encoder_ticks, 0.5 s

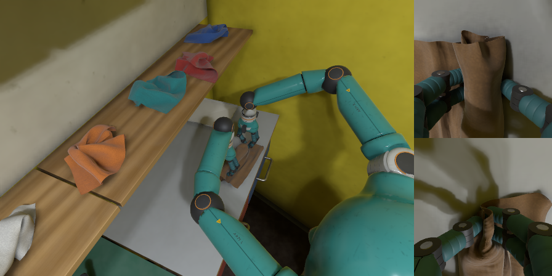R joints 133 63 -117 84 116 -67 -154, 586 -241 838, -1 1 -100, -98 -21 1, 1, tips 0 -8 146, 12 10 147, -12 11 148. L joints 112 20 -64 60 -100 96 68, 565 -70 838, -1 0 -100, 100 8 -1, 34, tips 0 27 145, 12 -23 146, -12 -24 147. Torso joints 372. Base. Camera 146 392 1659, 52 -47 -71, -72 -69 -7
3556,2769,720,3006,3368,1287,291,1,0,-8,146,12,10,147,-12,11,148,3324,2271,1318,2734,915,3143,2823,34,0,27,145,12,-23,146,-12,-24,147,372,0,0,2048

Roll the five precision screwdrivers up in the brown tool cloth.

3554,2769,719,3006,3367,1289,291,0,0,4,141,12,1,143,-12,-1,144,3324,2270,1318,2732,915,3142,2823,11,0,17,143,12,-14,145,-12,-15,145,372,0,0,2048
